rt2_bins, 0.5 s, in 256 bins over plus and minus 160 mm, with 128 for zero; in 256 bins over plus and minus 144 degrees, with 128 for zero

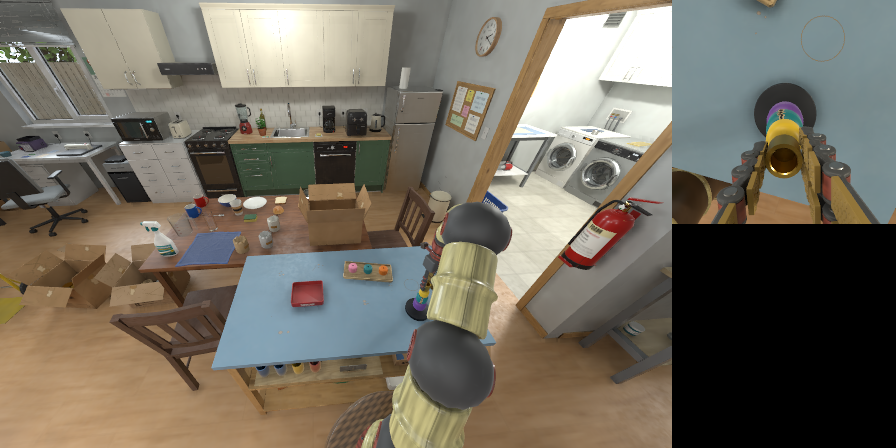R 361 -519 195, 0 1 -100, -13 -99 -1, 30. Base. Camera 49 140 1000, 67 -42 -61, -53 -85 0

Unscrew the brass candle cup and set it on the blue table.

0 128 128 128 128 128 181 254 128 128 128
